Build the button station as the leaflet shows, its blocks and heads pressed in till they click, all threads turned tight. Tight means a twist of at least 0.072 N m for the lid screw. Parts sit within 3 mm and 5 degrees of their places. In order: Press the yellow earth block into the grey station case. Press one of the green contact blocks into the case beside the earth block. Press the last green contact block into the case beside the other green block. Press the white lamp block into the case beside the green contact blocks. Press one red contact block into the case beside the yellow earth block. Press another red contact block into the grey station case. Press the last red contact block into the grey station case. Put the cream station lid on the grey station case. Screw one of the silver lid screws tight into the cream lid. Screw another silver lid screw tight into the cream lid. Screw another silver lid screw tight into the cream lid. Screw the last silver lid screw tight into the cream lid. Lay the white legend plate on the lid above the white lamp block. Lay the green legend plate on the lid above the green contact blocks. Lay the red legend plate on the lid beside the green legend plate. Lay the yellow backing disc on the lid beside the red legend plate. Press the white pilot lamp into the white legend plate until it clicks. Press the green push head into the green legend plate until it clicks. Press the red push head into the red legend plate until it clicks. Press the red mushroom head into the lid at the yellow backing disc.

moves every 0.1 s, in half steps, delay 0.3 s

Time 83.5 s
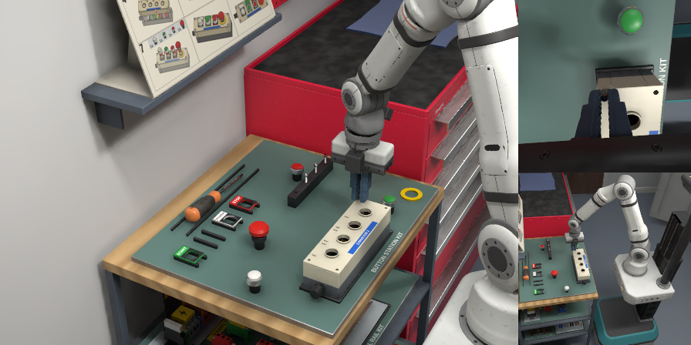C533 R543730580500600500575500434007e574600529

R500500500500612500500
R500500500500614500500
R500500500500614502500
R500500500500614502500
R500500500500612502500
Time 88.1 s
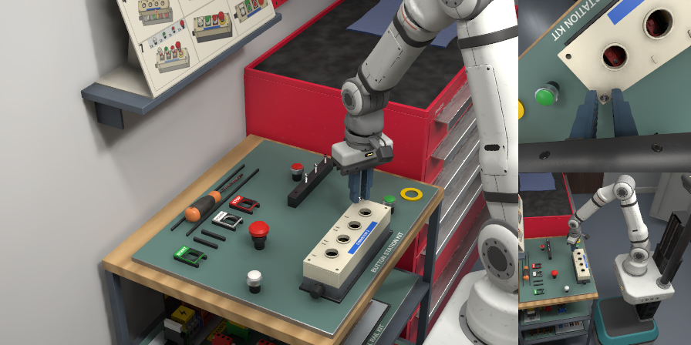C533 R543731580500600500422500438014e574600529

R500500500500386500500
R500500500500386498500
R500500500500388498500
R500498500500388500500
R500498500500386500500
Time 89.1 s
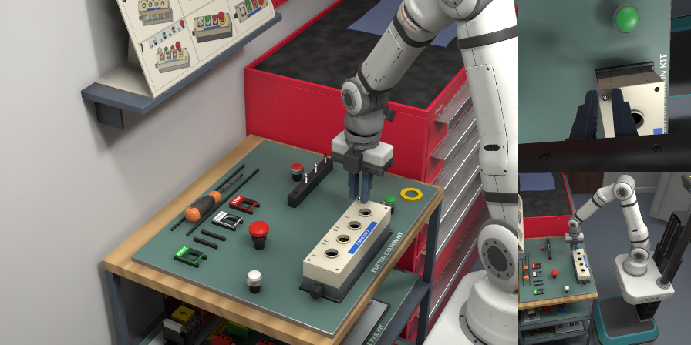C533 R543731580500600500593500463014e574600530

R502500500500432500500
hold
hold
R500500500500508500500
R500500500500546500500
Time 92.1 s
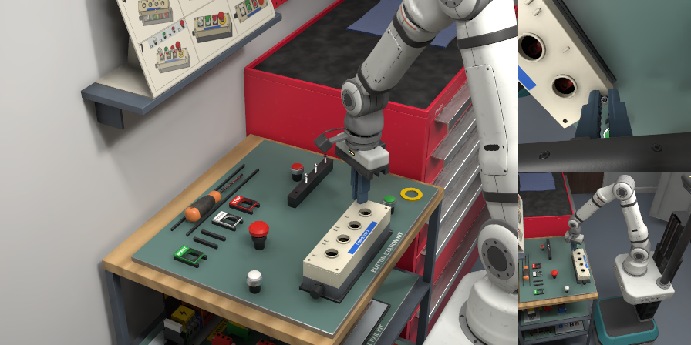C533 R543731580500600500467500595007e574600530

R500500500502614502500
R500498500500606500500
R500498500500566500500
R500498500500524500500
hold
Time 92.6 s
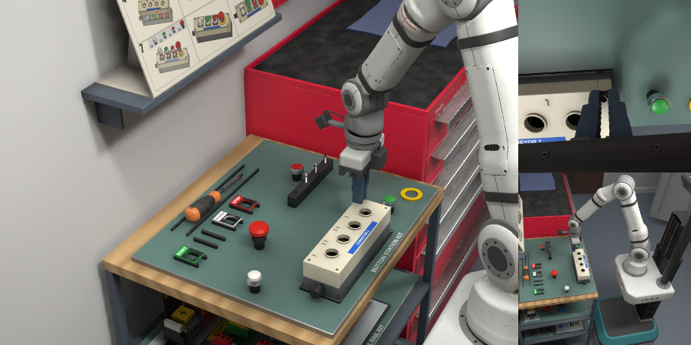C533 R543731580500600500564500577007e574600530

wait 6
R500496500500500500510
R500496500500500500506
hold
hold
R500502500500476500500
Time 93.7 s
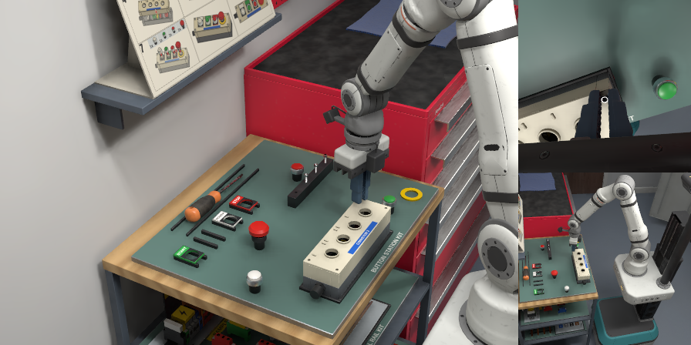C533 R543731580500600500571500570013e574600529

R500500498500432500500
R500500498500398500500
R500500500500388498500
R500500500500388498500
R500500500500386500500
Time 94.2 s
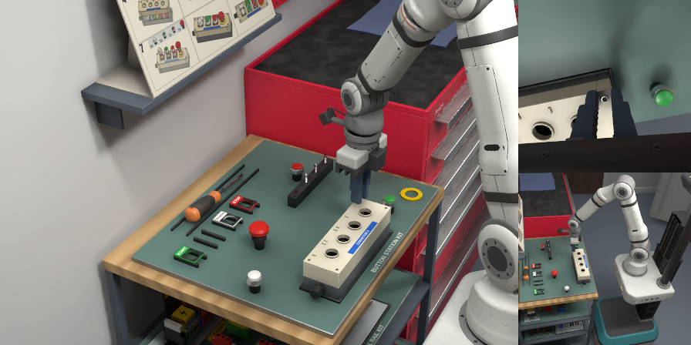C533 R543731580500600500545500589013e574600529

R502500500500386500500
R502500500500388498500
R500500500500388498500
R500500500500386500500
R500498500500386500500
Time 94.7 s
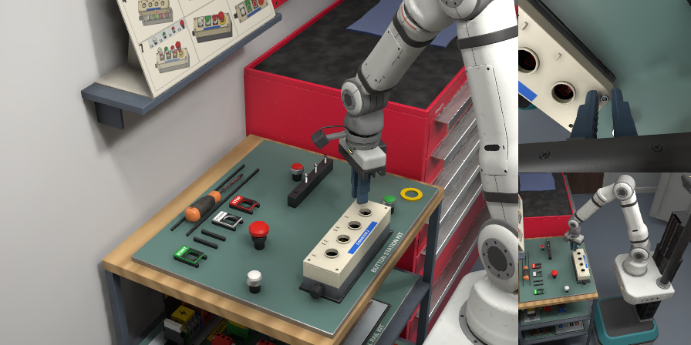C533 R543731580500600500446500584013e574600529

R500498500500386498500
R500500500500388498500
R500500500500388498500
R500500500500386498500
R500500500500386498500
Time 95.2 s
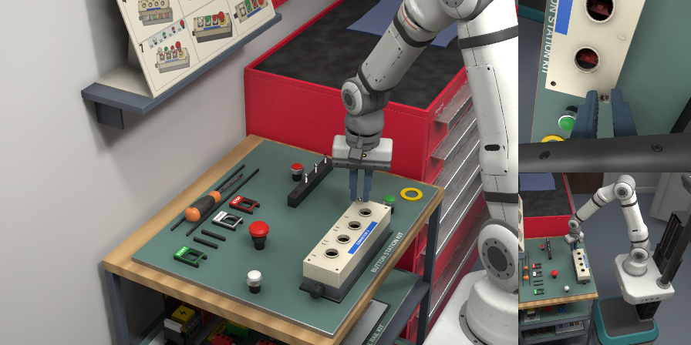C533 R543731580500600500400500495013e574600529

R500500500500388500500
R500500500500388500500
R500500500500386498500
R500500500500386498500
R500500500500386498500
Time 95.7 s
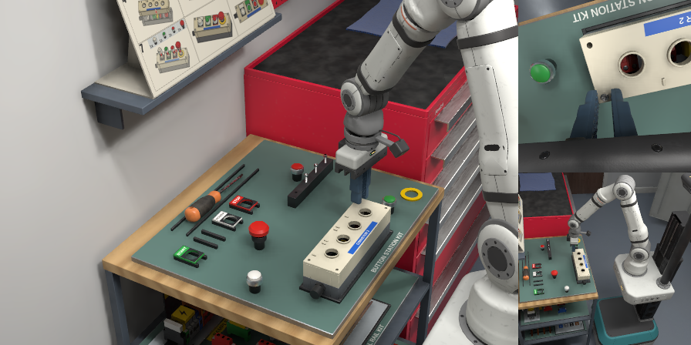C533 R543731580500600500454500411013e574600529

R500498500500388500500
R500498500500388500500
R500500500500386498500
R500500498500386498500
R500500500500388500500
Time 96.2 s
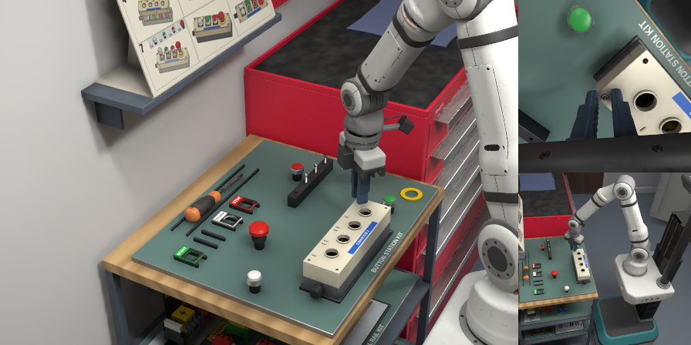C533 R543731580500600500553500415013e574600529

R502500500500388500500
R502500500500386498500
R500500500500410498487
R498500500500456500500
hold
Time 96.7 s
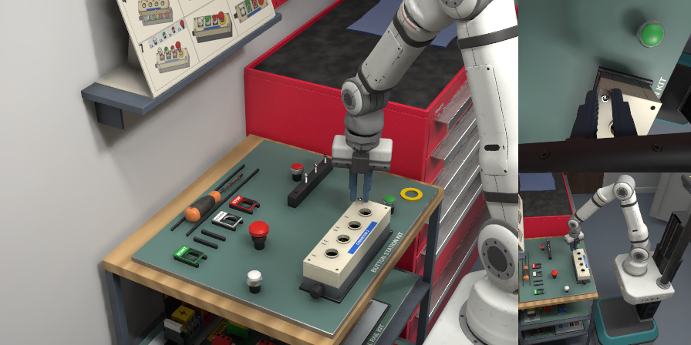C533 R543731580500600500600500504013e574600529

hold
R500500500500526500500
R500500500500570502500
R500500500500602502500
R500500500500612502500
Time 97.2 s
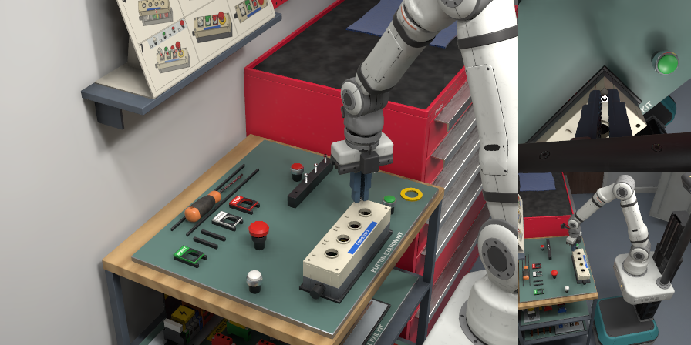C533 R543731580500600500595500531007e574600530

R500500500500612500500
R500500500500614500500
R498500500500614502500
R498500500500612502500
R498500500500612502500
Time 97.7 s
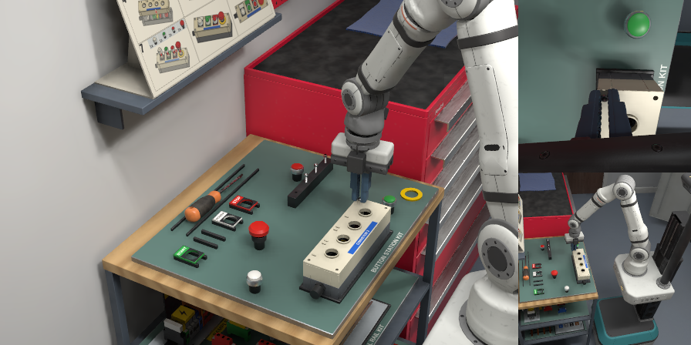C533 R543731580500600500582500442007e574600529

R498500500500614502500
R498500500500614502500
R498500500500614502500
R498500500500612500500
R498500500500612500500
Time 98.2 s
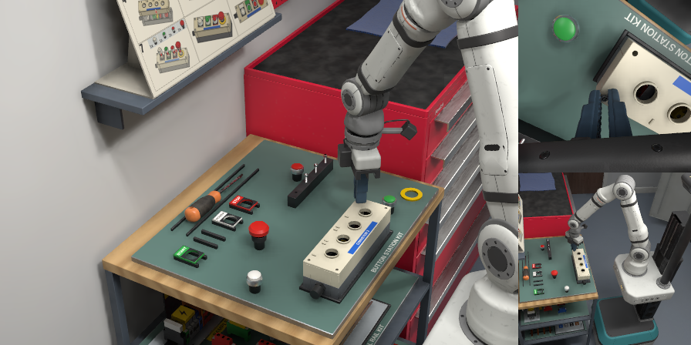C533 R543731580500600500491500400007e574600530

R500500500500614502500
R500500500502614502500
R500500500502612502500
R500500500500612502500
R500500500500614502500
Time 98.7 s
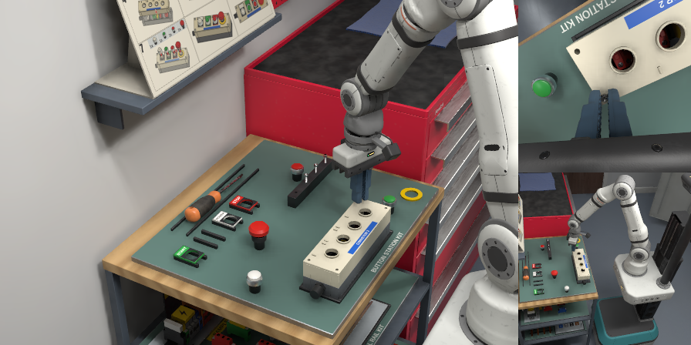C533 R543731580500600500409500458007e574600529

R500500500500614502500
R500500500500614502500
R500500500500612502500
R500500500500612502500
R500500500500614502500
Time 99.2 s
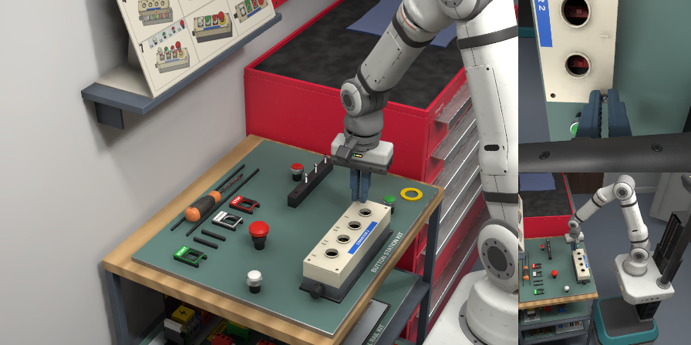C533 R543731580501600500418500557006e574600529

R500500500500614502500
R500500500500614502500
R500500500500612500500
R500500500500612500500
R500500500500588500500
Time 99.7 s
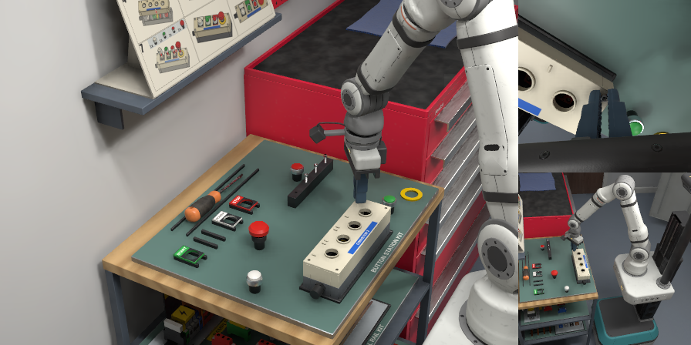C533 R543731580500600500508500600007e574600530

R500500500500544500500
hold
R500498500500502500500
hold
hold
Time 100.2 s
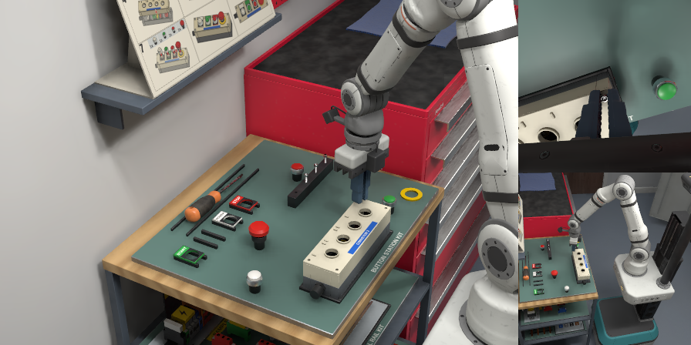C533 R543731580500600500571500570007e574600530

R500498500500500500510
R500498500500500500507
hold
hold
R500500500500474500500
R500500500500430500500
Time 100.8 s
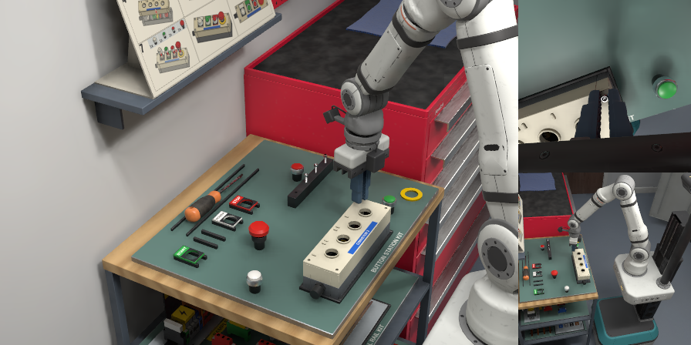C533 R543731580500600500572500569016e574600530

R500500500500400500500
R500500500500390500500
R500500500500388500500
R500500498500388500500
R500500498500388498500
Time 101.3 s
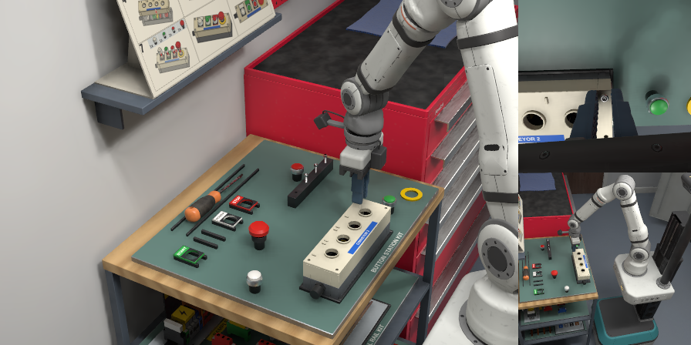C533 R543731580500600500526500596014e574600530

R500500500500388498500
R500500500500388500500
R500500500500388500500
R500498500500388500500
R500500500500388498500
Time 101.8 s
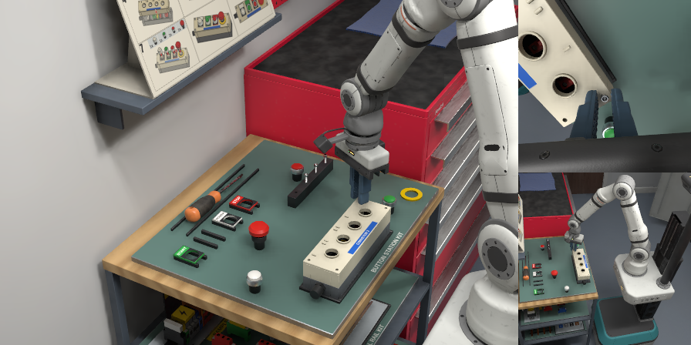C533 R543731580501600500431500572014e574600530

R502500500500388498500
R500500500500388498500
R500500500500388500500
R500500500500388500500
R500500500500388498500
